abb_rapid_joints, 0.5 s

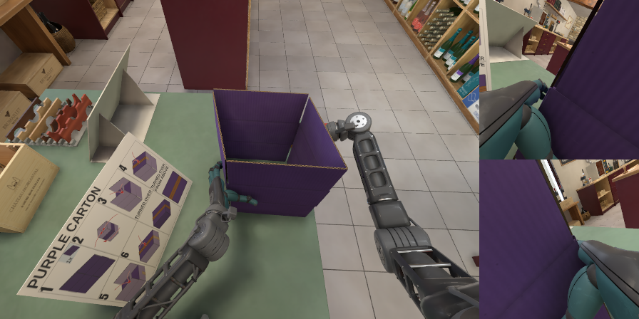R joints 14 29 16 77 89 -86 -8, 527 -351 162, -19 84 -51, 97 22 2, 96, tips 14 -36 106, 22 130 107, 4 131 108, -12 131 104. L joints 28 16 -66 104 -11 -47 119, 488 -155 153, 20 -84 -50, -97 -24 0, 96, tips 15 36 106, 20 -133 104, 4 -130 108, -13 -131 104. Torso joints 365. Base. Head -25 58. Camera 222 -29 755, 48 -22 -85, -42 -91 0
T_ROB_R: MoveAbsJ [14.3,29.2,15.7,77.1,89.0,-86.2,-8.2], vmax, fine, tool0;
T_ROB_R: g_MoveTo 96.0;
T_ROB_R: Set_thumb [14.3,-36.3,106.2];
T_ROB_R: Set_index [21.6,130.0,107.4];
T_ROB_R: Set_middle [4.2,130.6,108.4];
T_ROB_R: Set_ring [-12.4,130.8,104.0];
T_ROB_L: MoveAbsJ [28.2,16.3,-65.8,103.9,-10.9,-46.7,118.7], vmax, fine, tool0;
T_ROB_L: g_MoveTo 96.0;
T_ROB_L: Set_thumb [15.0,35.9,106.3];
T_ROB_L: Set_index [19.6,-133.4,103.5];
T_ROB_L: Set_middle [3.9,-130.2,107.9];
T_ROB_L: Set_ring [-12.6,-131.1,104.3];
Set_torso [364.7];
Set_base [0.0,0.0,0.0];
Set_head [-25.0,58.1];

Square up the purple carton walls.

T_ROB_R: MoveAbsJ [13.3,29.3,15.8,78.2,89.5,-87.1,-8.3], vmax, fine, tool0;
T_ROB_R: Set_thumb [15.5,-36.6,106.3];
T_ROB_R: Set_index [21.6,129.9,107.5];
T_ROB_R: Set_middle [4.2,130.7,108.3];
T_ROB_R: Set_ring [-12.4,130.3,104.8];
T_ROB_L: MoveAbsJ [27.0,12.2,-66.3,102.2,-14.2,-48.8,119.1], vmax, fine, tool0;
T_ROB_L: Set_thumb [14.9,36.0,105.9];
T_ROB_L: Set_index [23.2,-123.6,111.2];
T_ROB_L: Set_middle [4.0,-129.9,108.0];
T_ROB_L: Set_ring [-12.5,-130.6,105.0];
